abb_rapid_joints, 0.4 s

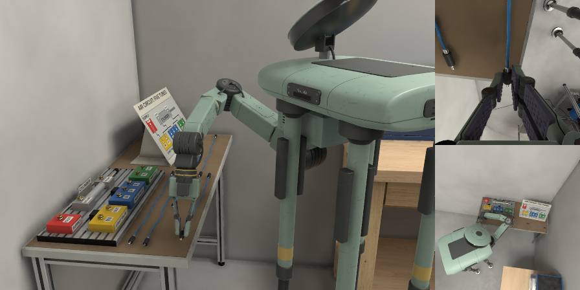R joints -13 113 -88 129 -71 59 169, 229 412 858, -25 21 -95, -48 -87 -6, 13. Torso joints 599. Base. Camera -723 734 1462, 86 -40 -33, -43 -90 -2
MoveAbsJ [-13.0,112.5,-87.9,128.9,-70.7,58.6,168.6], vmax, fine, tool0;
g_MoveTo 12.6;
Set_torso [598.7];
Set_base [0.0,0.0,0.0];

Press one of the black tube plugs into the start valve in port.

MoveAbsJ [-16.8,111.5,-77.2,129.4,-76.2,71.8,164.4], vmax, fine, tool0;
g_MoveTo 0.0;
Set_base [-0.1,-0.1,0.0];
